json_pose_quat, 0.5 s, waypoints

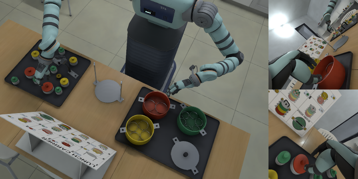R 694 -353 77, 0 0 -100, 98 -21 0, 17, tips 13 19 104, 13 60 105, 5 37 62. L 489 235 97, 39 -34 -86, -65 56 -52, 26, tips 12 -20 104, 18 -59 105, 4 -59 105. Base. Camera 1118 222 1125, -48 -13 -87, -40 91 8
{"right": {"position": [0.694, -0.353, 0.077], "rotation": [0.001, -0.778, -0.629, -0.002], "gripper": 0.017, "thumb": [0.013, 0.019, 0.104], "index": [0.013, 0.060, 0.105], "middle": [0.005, 0.037, 0.062]}, "left": {"position": [0.489, 0.235, 0.097], "rotation": [0.113, -0.402, 0.875, -0.243], "gripper": 0.026, "thumb": [0.012, -0.020, 0.104], "index": [0.018, -0.059, 0.105], "middle": [0.004, -0.059, 0.105]}, "base": [0.000, 0.000, 0.000]}

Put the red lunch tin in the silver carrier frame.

{"right": {"position": [0.694, -0.353, 0.078], "thumb": [0.012, 0.019, 0.105], "index": [0.012, 0.060, 0.105]}, "left": {"position": [0.492, 0.237, 0.050], "rotation": [0.109, -0.403, 0.876, -0.243]}}
